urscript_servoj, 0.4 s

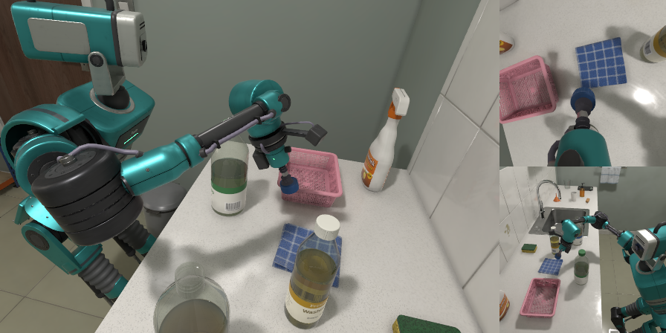R joints 139 38 -89 88 -92 84 54, 533 -111 140, 45 7 -89, -5 -99 -11, 0. Torso joints 366. Camera 532 -581 470, -14 83 -54, 97 21 7
servoj([2.4231, 0.6674, -1.5455, 1.5292, -1.6139, 1.4631, 0.9494])
rq_move(255)
set_torso([0.366])

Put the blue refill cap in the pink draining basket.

servoj([2.3563, 0.4287, -1.5110, 1.3140, -1.6169, 1.3693, 0.7688])
